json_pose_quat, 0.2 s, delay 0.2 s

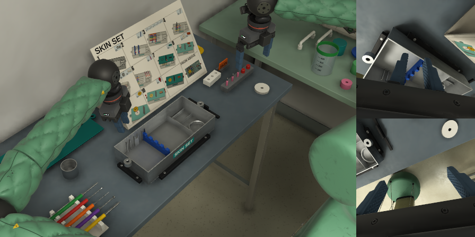R 679 -354 239, 0 0 -100, 0 -100 0, 110. L 786 76 113, -8 -16 -98, 59 -80 8, 28. Camera -65 519 1099, 56 -43 -71, -60 -80 1
{"right": {"position": [0.679, -0.354, 0.239], "rotation": [0.000, -1.000, 0.000, 0.001], "gripper": 0.110}, "left": {"position": [0.786, 0.076, 0.113], "rotation": [0.063, 0.948, 0.306, -0.063], "gripper": 0.028}}

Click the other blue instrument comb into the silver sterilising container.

{"left": {"position": [0.873, 0.129, 0.102], "rotation": [0.184, 0.806, 0.554, -0.095]}}
